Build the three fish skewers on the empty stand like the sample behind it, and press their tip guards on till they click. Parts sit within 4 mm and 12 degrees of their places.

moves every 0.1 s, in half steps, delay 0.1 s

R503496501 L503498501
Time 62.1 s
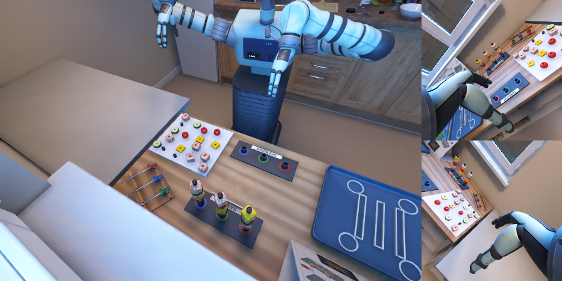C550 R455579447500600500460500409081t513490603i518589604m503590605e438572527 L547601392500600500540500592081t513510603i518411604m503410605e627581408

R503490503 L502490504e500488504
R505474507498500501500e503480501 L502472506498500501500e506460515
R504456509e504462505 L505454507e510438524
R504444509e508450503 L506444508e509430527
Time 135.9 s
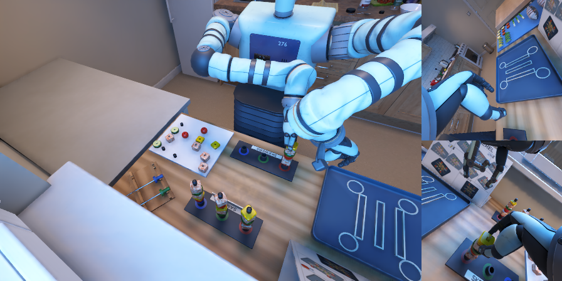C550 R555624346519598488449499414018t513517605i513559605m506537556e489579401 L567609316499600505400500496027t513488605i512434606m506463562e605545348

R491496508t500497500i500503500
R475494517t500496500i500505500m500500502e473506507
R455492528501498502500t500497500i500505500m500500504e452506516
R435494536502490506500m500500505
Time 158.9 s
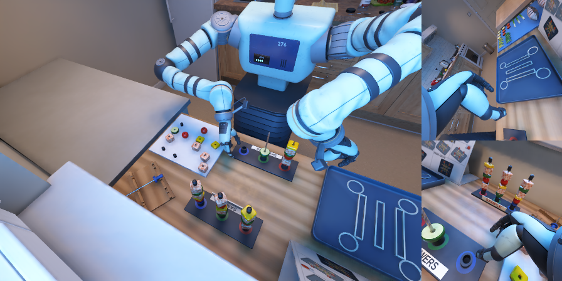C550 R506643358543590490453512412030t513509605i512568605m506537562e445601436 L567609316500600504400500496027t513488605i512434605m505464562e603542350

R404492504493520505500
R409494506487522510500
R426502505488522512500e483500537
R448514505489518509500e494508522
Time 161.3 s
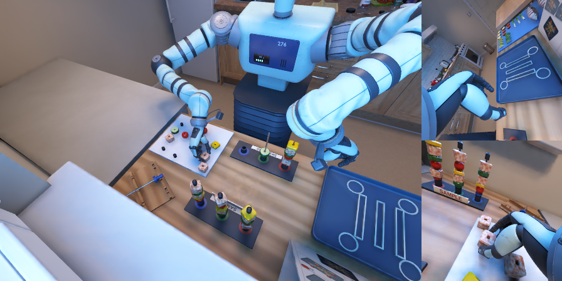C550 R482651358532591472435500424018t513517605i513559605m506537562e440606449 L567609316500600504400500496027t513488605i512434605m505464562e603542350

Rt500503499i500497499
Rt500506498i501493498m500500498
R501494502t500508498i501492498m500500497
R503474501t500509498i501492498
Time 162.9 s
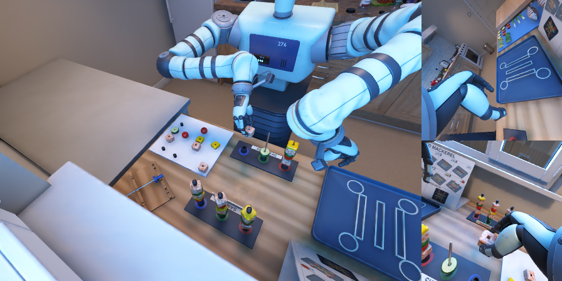C550 R527615356533591473445495417015t513520604i513556605m506538553e458588417 L567609316500600504400500496027t513488605i512434605m505464562e603542350

R566486498508488494500
R544494501
R524498501
R510498502499498498500
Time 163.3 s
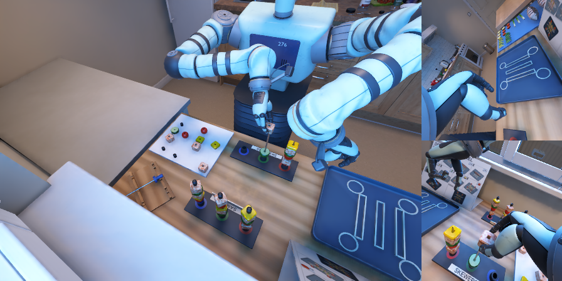C550 R537613355536591479449500414015t513520604i513556605m506538553e464586412 L567609316500600504400500496027t513488605i512434605m505464562e603542350

hold
hold
hold
hold
hold
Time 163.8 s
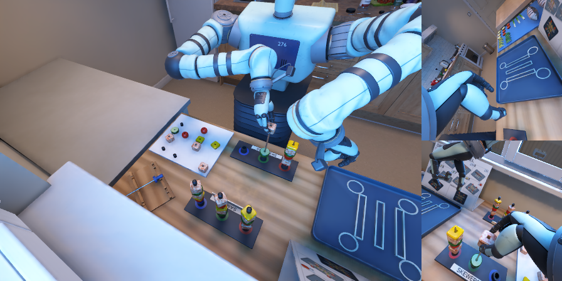C550 R538613355537591479450500414015t513520604i513556605m506538553e465587412 L567609316500600504400500496027t513488605i512434605m505464562e603542350

hold
R497496503
hold
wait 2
R501508502
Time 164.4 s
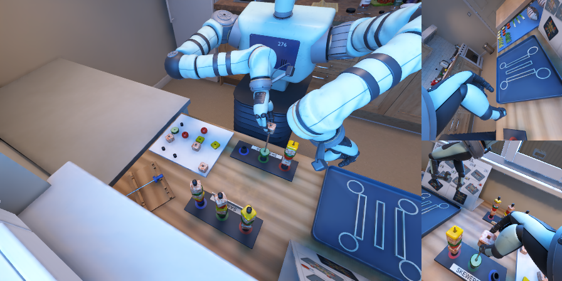C550 R538613356537591479450500414015t513520604i513556605m506538553e465587412 L567609316500600504400500496027t513488605i512434605m505464562e603542350

R500518500498502501500
R500522500
R501524502
R500532504
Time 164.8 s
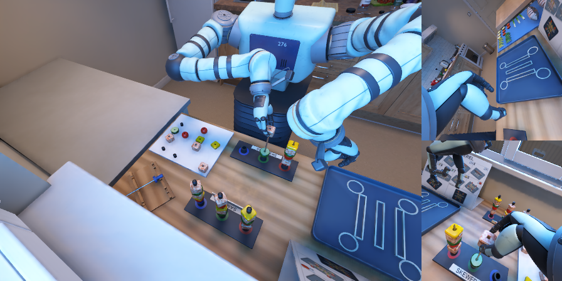C550 R538618355536591478449500414015t513520604i513556605m506538553e465590412 L567609316500600504400500496027t513488605i512434605m505464562e603542350

R500546504
R499560503
R499568503
R500562504
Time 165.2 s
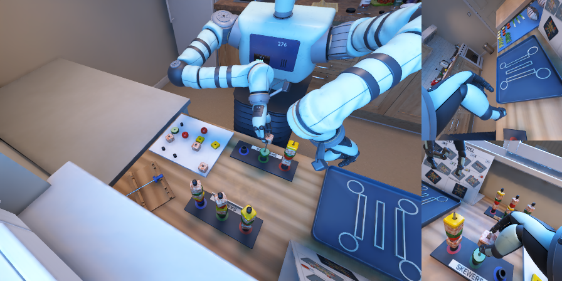C550 R538630355536591478449500414015t513520604i513556605m506538553e465600414 L567609316500600504400500496027t513488605i512434605m505464562e603542350

R500552504
R499534503
R501518502
hold
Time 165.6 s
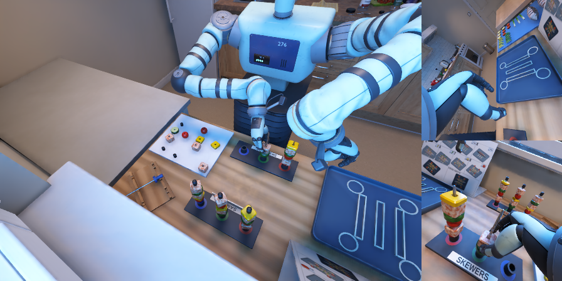C550 R537640355536591478449500414015t513520604i513556605m506538553e466605416 L567609316500600504400500496027t513488605i512434605m505464562e603542350

hold
R500498504
hold
hold
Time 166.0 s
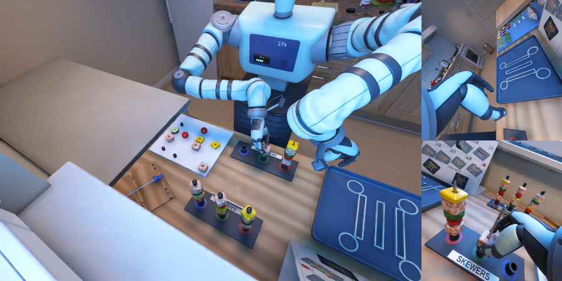C550 R538641355536591478449500414015t513520604i513556605m506538553e466606416 L567609316500600504400500496027t513488605i512434605m505464562e603542350

hold
R499496503t500504499i500496499
Rt499500500i500499500
R497498503t500499500i500501500
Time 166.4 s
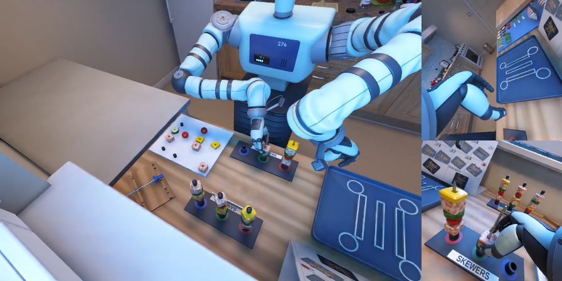C550 R537641355536591478449500414016t513519604i513557605m506538553e466606416 L567609316500600504400500496027t513488605i512434605m505464562e603542350

Rt500499500i500502500
R496496506t500498500i500502500
R491496508t500497500i500503500
R475496517t500492500i500509500m500499503e477492516
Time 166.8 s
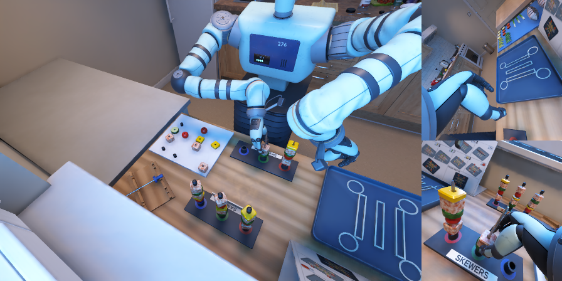C550 R536641356536591478449500414019t513517605i513559605m506538553e464606417 L567609316500600504400500496027t513488605i512434605m505464562e603542350

R454494526499502498500i500509500m500499506
R434496534502506488500i500507500m500499506
R416502538504508479500m500500505
R404508540504512474500m499500504
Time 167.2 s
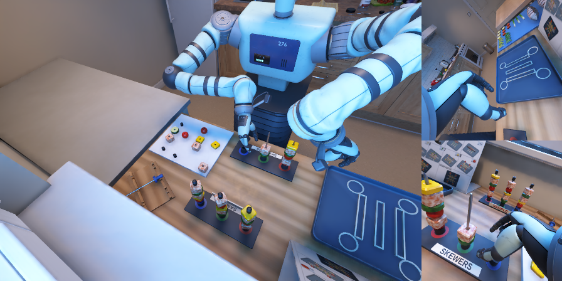C550 R523641362543587478446505416030t513510605i513569605m506536559e452606429 L567609316500600504400500496027t513488605i512434605m505464562e603542350

R401510542501516478500
R402510541501524497500e451490584
R408510539501530517500m500500501e470482552
R428516530502530525500
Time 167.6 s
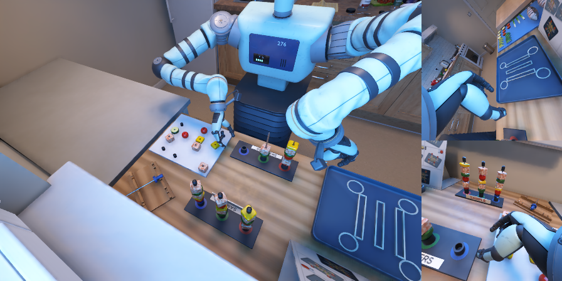C550 R503643370545585472435509425031t513509604i513569605m505536562e442606445 L566609316500600504400500496027t513488605i512434605m505464562e603542350

R449524524505526526500
R472522512503518518500
R491516504
R499506503501504502500
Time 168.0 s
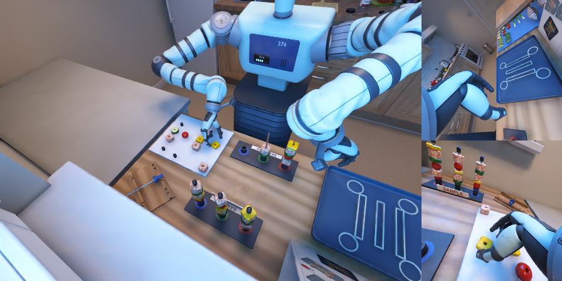C550 R493648373527591468423500436031t513509604i513569605m505536563e440606449 L567609316500600504400500496027t513488605i512434605m505464562e603542350

hold
hold
R503498501
hold
R502504499t500505500i500495500
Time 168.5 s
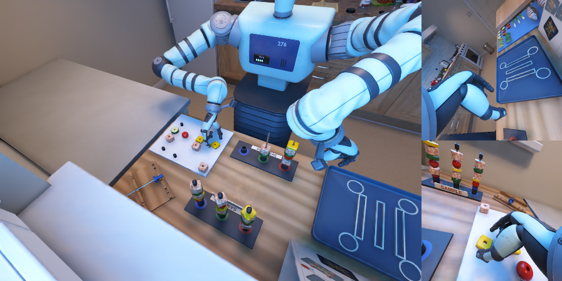C550 R493649374527591468422500437031t513509604i513569605m505536563e440607449 L567609316500600504400500496027t513488605i512434605m505464562e603542350

R502514499497500499500
R503518501t500505500i500495500
R501512502t500504500i500495500
R501506502t500504500i500495500
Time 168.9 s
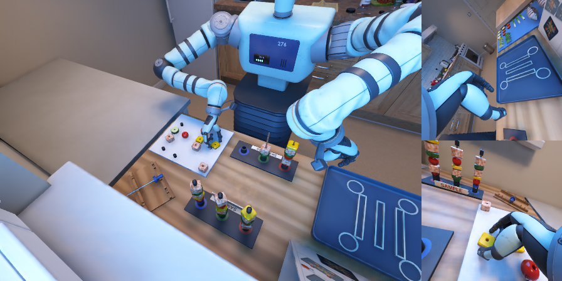C550 R493652373527590467422500437023t513514605i513564605m505536563e441610449 L567609316500600504400500496027t513488605i512434605m505464562e603542350

R501502502t500504500i500495500
Rt500504500i500495500
Rt499505500i500495500
Rt499505500i500494500
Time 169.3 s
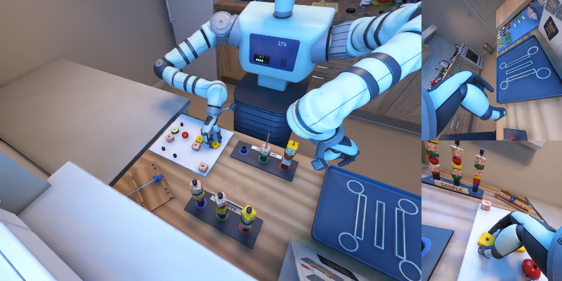C550 R493653373527590467422500437018t513517605i513559606m505536563e441610449 L567609316500600504400500496027t513488605i512434605m505464562e603542350

Rt499503499i500496499 L501498502
Rt500507498i501492498m500500498
Rt500509498i501492498m500500497
R503490501t500510498i501492498
R503468501m500500497
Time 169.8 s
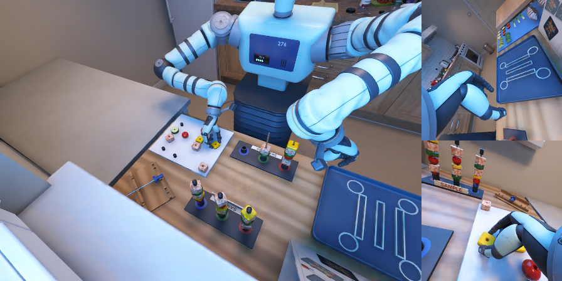C550 R493653373527590467422500437016t513518604i513557605m505536560e441610449 L567609316500600504400500496027t513488605i512434605m505464562e603542350

R512450497500498500500t500507499i501493498
R525444492500494500500t500504499i500495499m500500497e502468469
R541440485500490500500i500496499e509466455
R558434478500486500500e520470444
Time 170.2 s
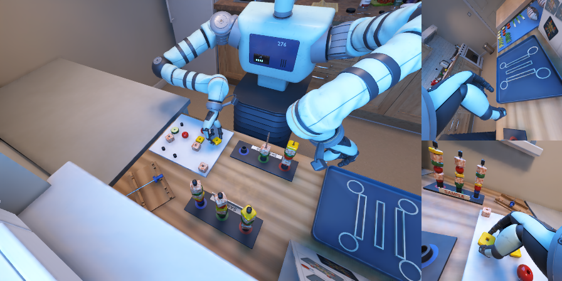C550 R495644372528590467424500435016t513518604i513557605m505536558e441605446 L567609316500600504400500496027t513488605i512434605m505464562e603542350

R569432473501482502500e527466436
R572432474501482502500e531462435
R572430474500482500500e534460438
R573430471499482498500t501506500i501494499
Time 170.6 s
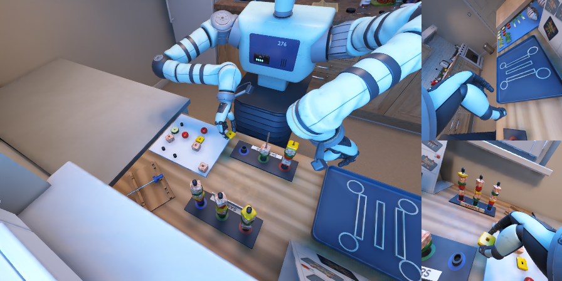C550 R511628366531591472433500426016t513518604i512557605m505536556e449595429 L567609316500600504400500496027t513488605i512434605m505464562e603542350

R574436471499482498500t501507499i501493498m500501499
R579448471500482500500t500508499i501492498
R577462472500484500500t500509498i501491498m500501498
R564480477500486500500m500500498
